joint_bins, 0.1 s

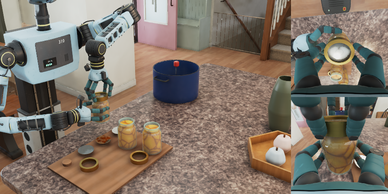R joints 3 29 -28 111 100 -57 17, 379 20 112, 3 99 -16, 100 -3 0, 71, tips 18 -44 131, 19 42 132, -19 43 132, -19 -44 131. L joints 118 22 -111 112 -68 72 167, 378 27 181, 0 0 -100, 9 100 0, 64, tips 19 40 131, 19 -41 131, -19 -41 131, -19 40 131. Torso joints 795. Base. Camera 1426 -877 808, -59 69 -42, 76 64 -2

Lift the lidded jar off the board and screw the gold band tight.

128 128 128 128 128 128 128 127 128 128 128 128 128 128 128 128 128 128 128 128 128 128 128 128 128 128 126 132 128 130 127 128 129 128 128 129 128 128 127 128 128 128 128 128
